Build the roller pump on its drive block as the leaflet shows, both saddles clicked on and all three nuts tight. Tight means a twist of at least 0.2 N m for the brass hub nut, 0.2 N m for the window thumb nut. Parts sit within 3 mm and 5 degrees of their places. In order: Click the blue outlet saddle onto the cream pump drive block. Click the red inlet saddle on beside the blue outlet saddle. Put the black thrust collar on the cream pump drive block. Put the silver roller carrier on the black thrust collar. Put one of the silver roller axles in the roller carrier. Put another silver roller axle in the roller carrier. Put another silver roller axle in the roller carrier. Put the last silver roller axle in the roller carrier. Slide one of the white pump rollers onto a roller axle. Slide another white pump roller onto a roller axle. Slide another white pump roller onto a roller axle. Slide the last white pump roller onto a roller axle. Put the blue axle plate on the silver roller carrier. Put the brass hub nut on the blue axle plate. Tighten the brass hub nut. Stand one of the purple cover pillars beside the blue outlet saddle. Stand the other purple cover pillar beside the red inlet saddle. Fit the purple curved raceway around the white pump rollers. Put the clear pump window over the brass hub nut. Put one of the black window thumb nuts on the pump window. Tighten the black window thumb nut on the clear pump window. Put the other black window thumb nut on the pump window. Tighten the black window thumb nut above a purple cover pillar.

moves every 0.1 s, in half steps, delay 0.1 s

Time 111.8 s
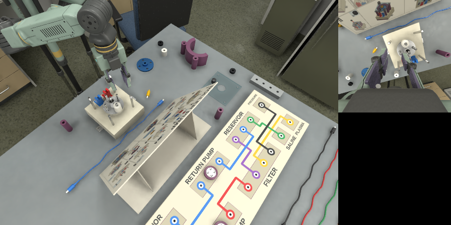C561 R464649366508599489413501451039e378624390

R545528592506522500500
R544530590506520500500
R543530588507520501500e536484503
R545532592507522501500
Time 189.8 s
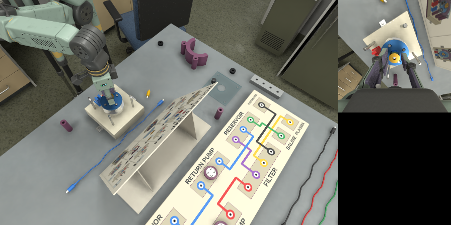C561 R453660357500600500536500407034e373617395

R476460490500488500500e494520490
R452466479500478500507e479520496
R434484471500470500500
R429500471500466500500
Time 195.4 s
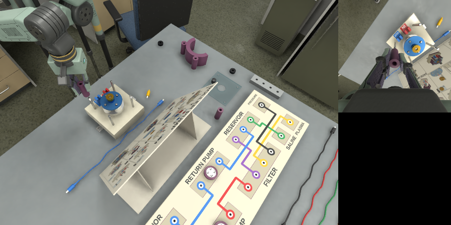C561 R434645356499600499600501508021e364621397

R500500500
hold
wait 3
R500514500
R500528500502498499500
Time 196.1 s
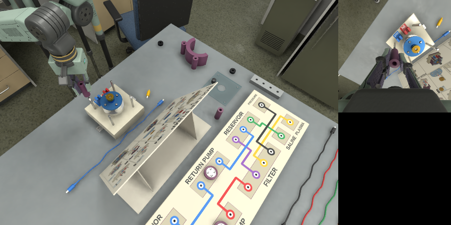C561 R435645356499600499600501508021e364621397

R500534500
R500532500
R498548501
R497566499
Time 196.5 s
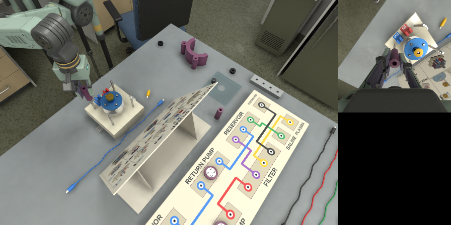C561 R435652356499600500600501509021e362624396

R499574498e478516505
R502570499e482506508
R501554502e485506506
R500534500
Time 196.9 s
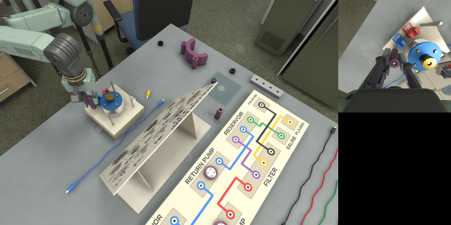C561 R434667356499600500600501509021e358628396

R500514500
hold
hold
R500500500500500500510
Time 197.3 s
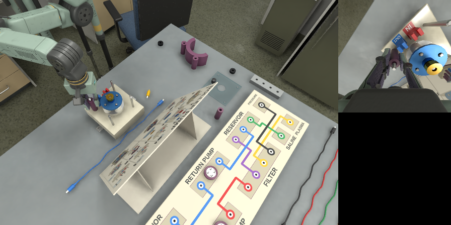C561 R434670356499600500600501509021e357630396

R500500500500500500509
hold
hold
hold
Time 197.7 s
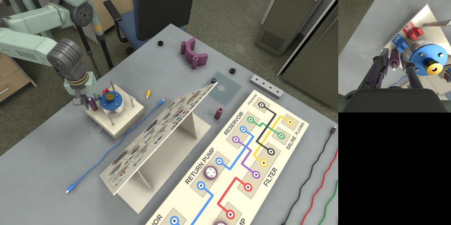C561 R434670356499600500600501509030e357630396

hold
R500484500
R498464501
R498438505500498500500
R493422514500494500500
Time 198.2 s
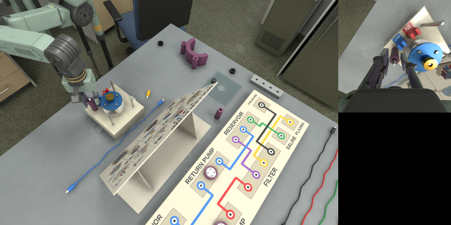C561 R434665356499600500600501509030e357628397

R479438539500482500500
R466464564500472500511
R460480577500466500500
R459484580500464500500
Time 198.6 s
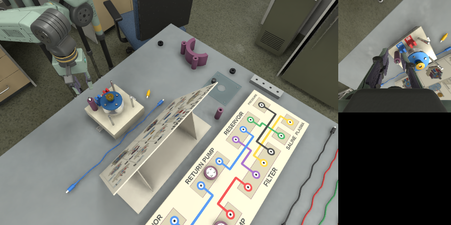C561 R429654365500600499597500524034e354623401

R457486580502464499500e448500541
R459488578503466501500e449490549
R463492572503468501500e458498541
R468498563503472501500e465510530
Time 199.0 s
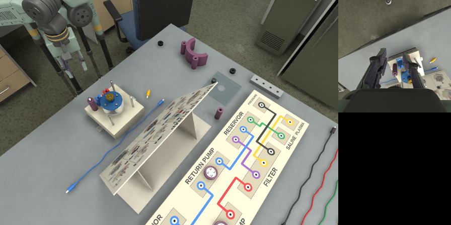C561 R421650382500600499588501547041e343623410

R479508539502482499500e474510521
R488514522502490499500e483502518
R495512509e491498510
hold
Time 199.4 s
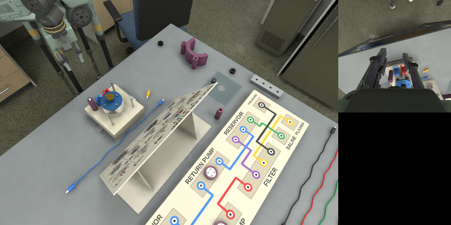C561 R417652389500600500582500557041e337624415

hold
hold
B503500504
B510500514
B519500529
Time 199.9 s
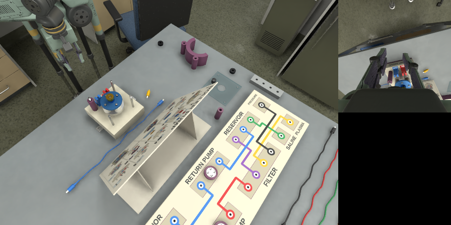C561 R417652390500600500582500558041e337624416

R504502498501498502500 B528500545
B536500558
B541501565
B544501569
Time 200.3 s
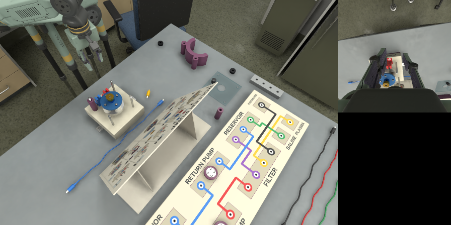C561 R439652391500600500574500568041e357624407

R501500502 B545502570
B542501566
B536501557
B529500547
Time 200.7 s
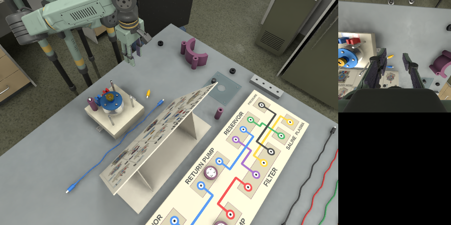C561 R476652399499600500559500581041e392624398

B520500533
B510500517
hold
hold
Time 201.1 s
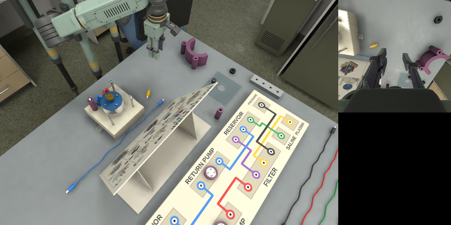C561 R494652406499600500550500587041e411623396

hold
hold
hold
R502500499
R514500497500494500500
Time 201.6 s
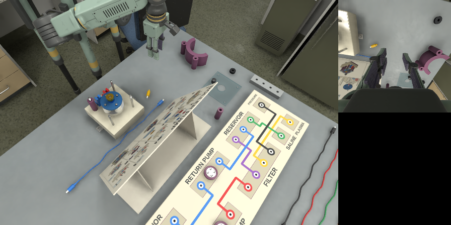C561 R493652406500600500550500587041e410624396

R531500491498486501500
R552500485499478503500
R571500477497470503500
R583500475497466503500
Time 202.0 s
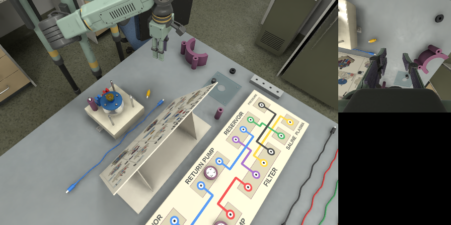C561 R500652404499600500542501591041e417623394

R584502474497464503500
R581502471497464503500
R578504468497464503500
R575506462497464503500
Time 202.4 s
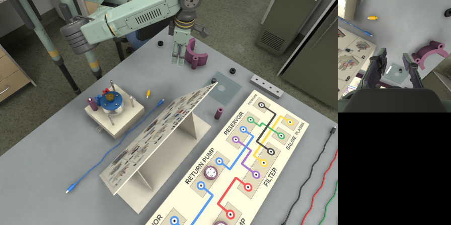C561 R517652398496600498517503598041e436623390

R574508459497464503500
R570508454497464503500e564488508
R564510450497464503500e557482513
R560510445497464503500
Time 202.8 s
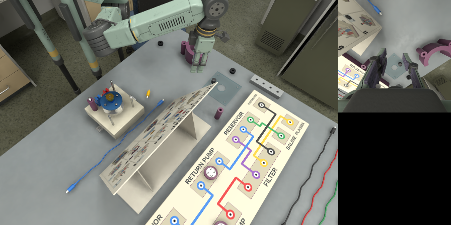C561 R533654390493600496491504600041e452623390

R557514440500464504500
R557518433500464504500
R553520430498464505500
R550518427498464505500
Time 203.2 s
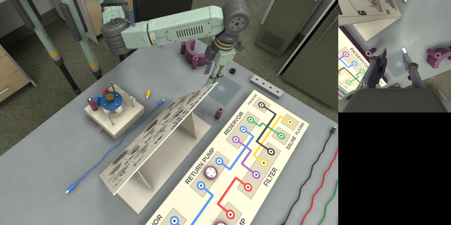C561 R543656379491599494468503595041e466624392

R547520426500464504500
R543526430500468504500
R536530440497472503500
R522528459496482502500
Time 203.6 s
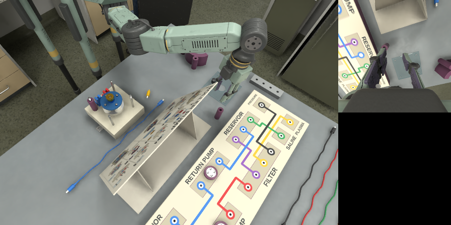C561 R555661363488599492443500582041e481627396

R508524477498490501500
R502514490
hold
hold
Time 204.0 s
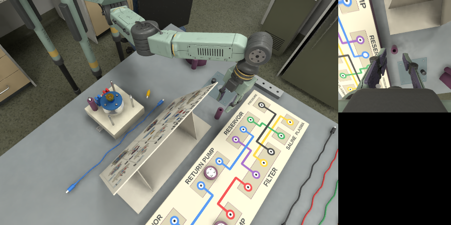C561 R558666357488599490435499576041e486630397

R499500498
hold
hold
hold
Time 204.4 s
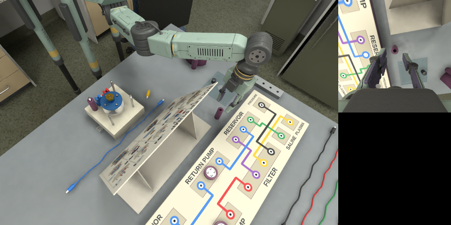C561 R558666357488599490435500576041e486630397

hold
hold
R498500501
hold
R497500499
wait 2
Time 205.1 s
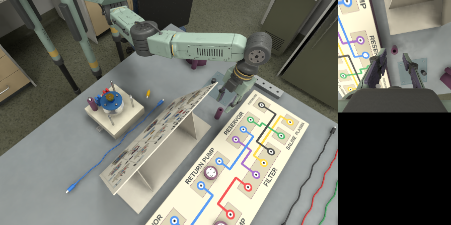C561 R558666357488599490436500576041e485630397

R498514501
R495530498
R494546496
R493550494
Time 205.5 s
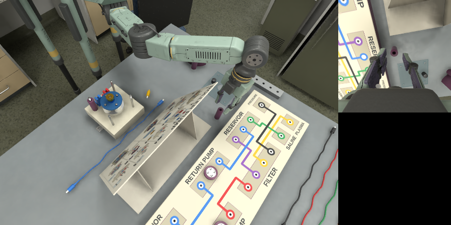C561 R557670356488599490436500576041e484631395

R494542496
R497528497
R499514498
hold
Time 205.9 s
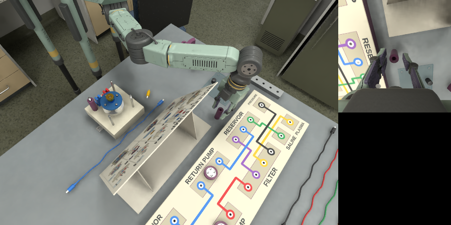C561 R556678356488599490435500576041e481635393

hold
R500500500500500500460
hold
hold
hold
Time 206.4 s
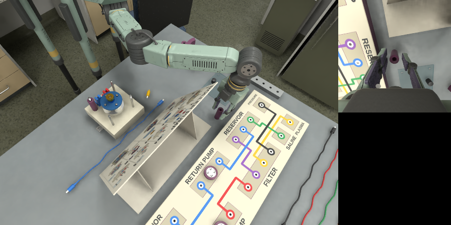C561 R556678356488599490436500576035e480636393

hold
hold
hold
hold
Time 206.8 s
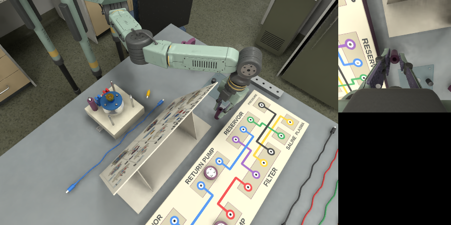C561 R556678356488599490436500576022e480636393

hold
hold
R503480503
R504458509500498500500
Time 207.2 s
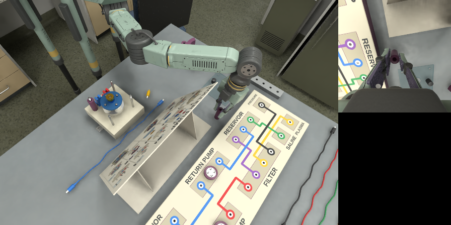C561 R556678356488599490436500576022e480636393

R498438531500488500500
R490432554502478499500
R482440572504470498500
R477460581504466498500
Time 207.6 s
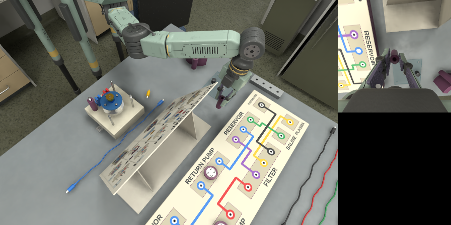C561 R555665364490599489427500569022e479630394

R475472582504462500500
R473476581504462500500
R473476582504462500500
R473476582502462499500
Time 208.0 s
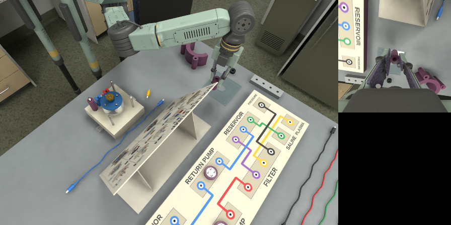C561 R550659381494599488412500547022e469626392

R474476584502462499500
R472476585503462501500
R473476582503462501500
R475478582502462499500
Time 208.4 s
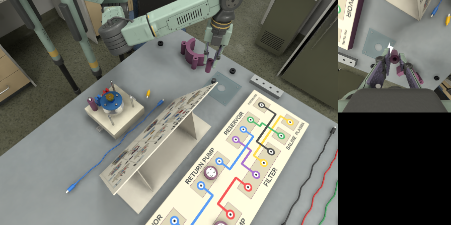C561 R544654399497599487402500521022e462624391

R475482575502466499500
R478486567501468502500
R485498547501478502500
R493510525503488501500
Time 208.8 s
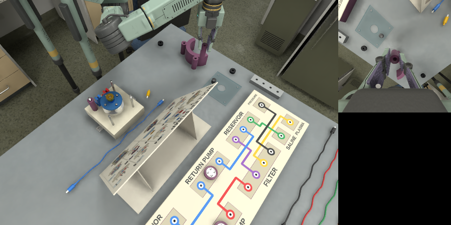C561 R539650414501599487400500496022e460622391

R497510508502494499500
R499504503
hold
hold
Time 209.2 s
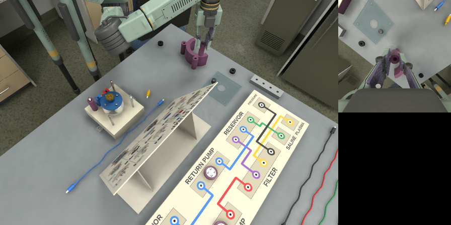C561 R539652416502599487400501492022e460623391

B499500499
B496500492
B490501479
B483502464
B477502450
